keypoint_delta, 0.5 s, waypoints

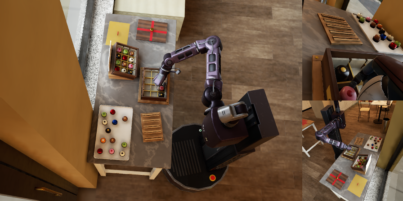R 204 1831 740, 18 97 -16, -69 0 -73, 14, tips 13 21 104, 13 58 105, 5 36 57, -8 35 51, -18 34 46. Base. Camera 2683, 7 94 34, 100 -8 0

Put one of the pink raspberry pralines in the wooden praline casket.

R499495500503500504497500498t499497500i500503500m500500500r500500500l500500500 B500500500
